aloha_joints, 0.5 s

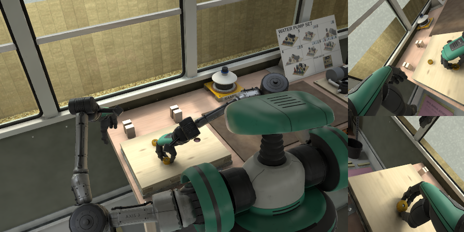R joints 120 -1 -101 99 70 -65 78, 423 200 69, 0 0 -100, 86 51 0, 17, tips 10 29 123, 24 64 125, 5 59 124, -10 43 56, -22 42 51. L joints 63 82 -17 102 99 -89 -9, 470 390 229, 0 0 -100, -87 49 0, 70, tips 15 -4 124, 21 -89 126, 4 -90 125, -13 -90 122, -28 -92 108. Torso joints 188. Base. Camera -435 434 950, 76 -24 -60, -34 -94 -6
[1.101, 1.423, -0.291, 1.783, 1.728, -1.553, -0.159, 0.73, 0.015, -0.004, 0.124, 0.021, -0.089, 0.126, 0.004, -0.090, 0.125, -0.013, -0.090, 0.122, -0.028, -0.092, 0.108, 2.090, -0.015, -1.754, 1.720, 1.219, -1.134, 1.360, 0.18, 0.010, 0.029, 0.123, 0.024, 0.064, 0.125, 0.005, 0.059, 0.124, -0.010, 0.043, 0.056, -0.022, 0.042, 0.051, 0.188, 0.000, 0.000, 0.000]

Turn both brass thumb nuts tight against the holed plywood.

[1.097, 1.428, -0.288, 1.779, 1.734, -1.551, -0.164, 0.73, 0.015, -0.004, 0.124, 0.021, -0.089, 0.126, 0.004, -0.090, 0.126, -0.013, -0.090, 0.122, -0.028, -0.092, 0.108, 2.043, -0.069, -1.710, 1.681, 1.174, -1.286, 1.490, 0.00, 0.028, 0.054, 0.114, 0.021, 0.050, 0.120, 0.005, 0.053, 0.120, -0.010, 0.042, 0.056, -0.021, 0.041, 0.051, 0.187, 0.000, 0.000, 0.000]
